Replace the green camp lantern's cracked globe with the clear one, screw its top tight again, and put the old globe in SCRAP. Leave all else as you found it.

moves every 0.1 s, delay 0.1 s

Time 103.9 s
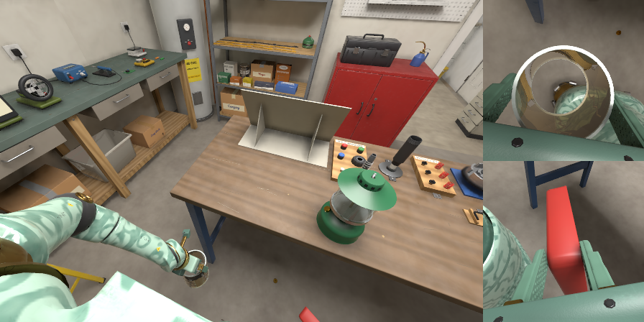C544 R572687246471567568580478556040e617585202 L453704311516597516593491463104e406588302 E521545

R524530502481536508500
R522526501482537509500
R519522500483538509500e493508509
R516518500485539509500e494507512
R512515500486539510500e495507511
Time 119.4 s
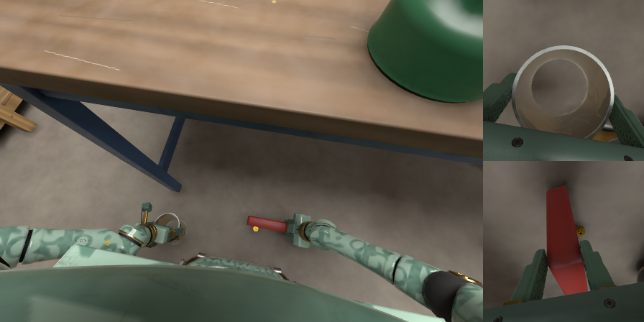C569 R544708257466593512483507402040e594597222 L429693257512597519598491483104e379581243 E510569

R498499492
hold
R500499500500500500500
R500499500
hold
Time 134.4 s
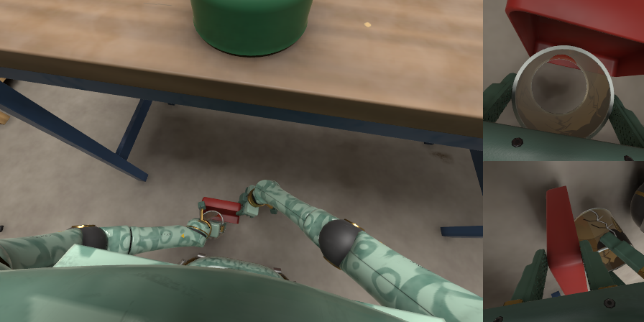C569 R495703278454587486484476404040e549601247 L469712262510597520598494483104e416604244 E510569

L500499500
hold
hold
R499498500
hold
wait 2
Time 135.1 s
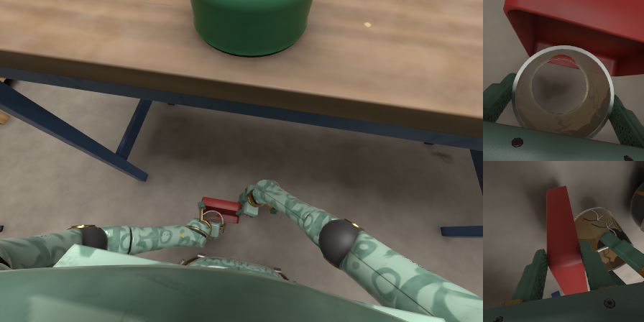C569 R495703278454588486484476404040e550601247 L469712262510597520598494483104e416604244 E510569

L499494497
L497488493
L492480490500500501500
L486473489
L478471492502500501500
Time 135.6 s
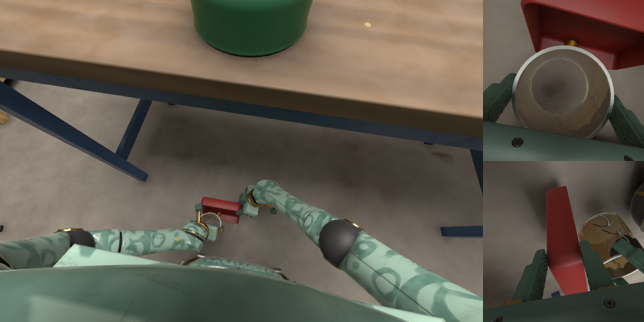C569 R495703278454588486484476404040e550601247 L465704258509598520598495483104e407601241 E510569

L471472495503500500500
L468475497504500500500
L465476498504500501500
L465476498504500501500
L465476498504500501500
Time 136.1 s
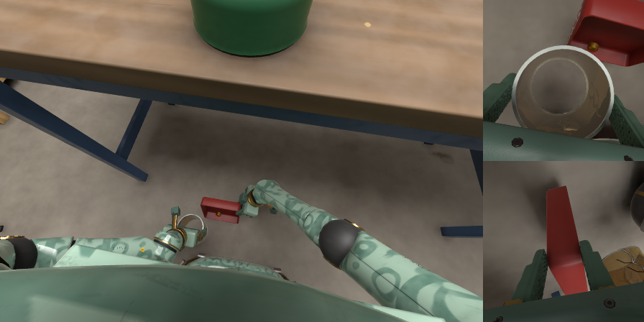C569 R495703278454588486484476404040e550601247 L446689256508596527599497483104e388590238 E510569

L465476498504500501500
L466476499504500501500
L466476499504500500500
L466476498504500500500
L467477498504500501500
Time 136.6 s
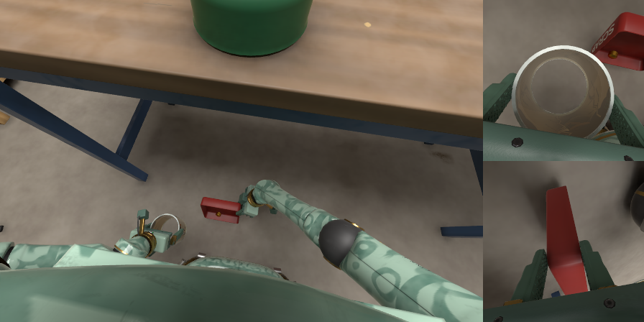C569 R495703278454588486484476404040e550601247 L427676255507594534599499483104e373574237 E510569

L470479498503500501500
L477484499502500501500
L486490500502500501500
L493495500
L498498499
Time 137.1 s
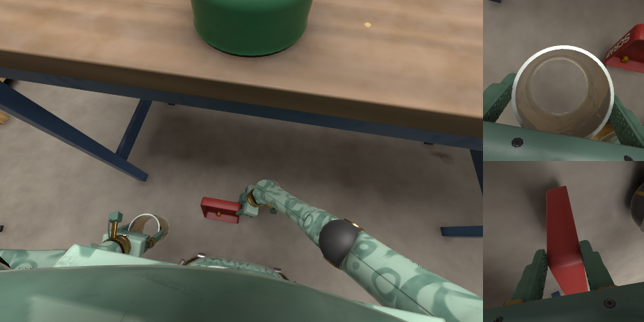C569 R495703278454588486484476404040e550601247 L418670255506593537599500484104e367564238 E510569

hold
hold
R504497496499501501500
R510495491498503501500
R518493482497505501500 L500499500
R523490475496506502500
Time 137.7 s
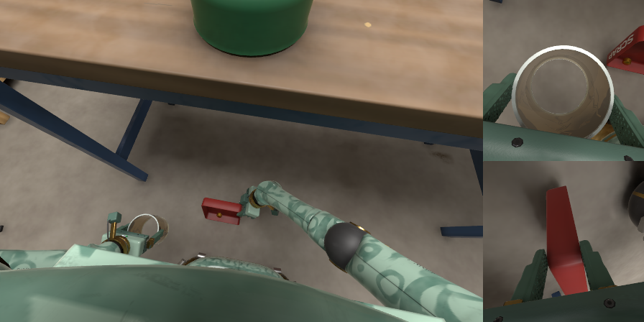C569 R498701275453587485481474405040e559603242 L418670254506593537599500483104e367564238 E510569

R527489472495506503500
R529488471495507503500
R531489471495507503500e542495475
R532490472496507502500
R533491474497508502500
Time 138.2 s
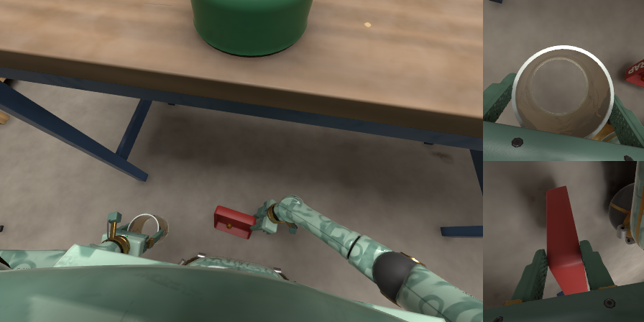C569 R514696260448584485471466411040e582602227 L418670255506593537599500483104e367564238 E510569

R534491476497508502500
R535491476497508501500
R534492476498507501500
R534492475498507501500
R534492473497507502500
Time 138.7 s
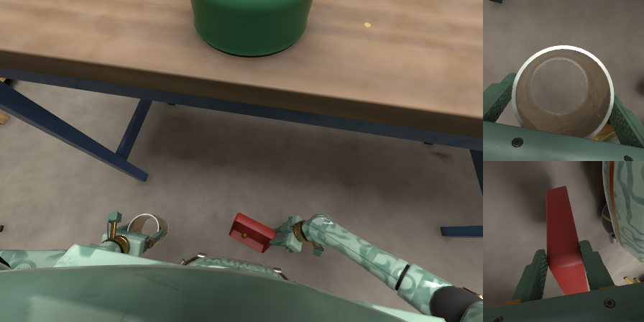C569 R534691246444583491457462418040e600594213 L418670255506593537599500483104e367564238 E510569

R535492473496507502500
R535492472495506502500
R533492473496506502500
R533492472496506502500
R533491473496507502500
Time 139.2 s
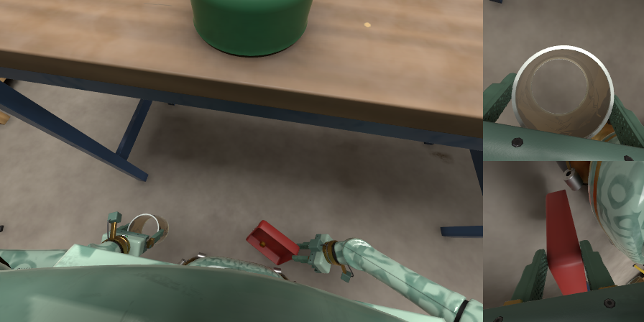C569 R551688234441581496447458426040e611583203 L418670255506593537599500483104e367564238 E510569

R533491473497507502500
R533492476498507502500
R531493478498507501500
R522494483499505501500
R514496488499503501500
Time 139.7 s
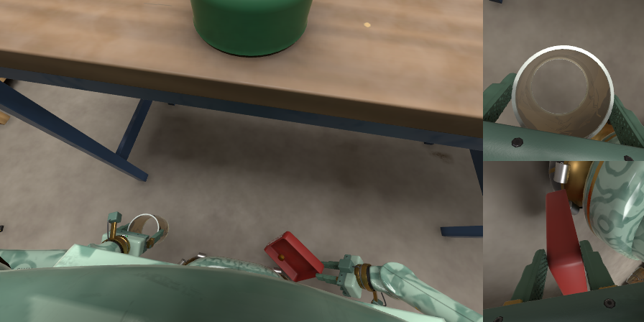C569 R568683221439579500439453436040e617573194 L418670255506593537599500483104e367564238 E510569

R507498495
hold
hold
hold
L500498500
R499496500501500500500 L500496500
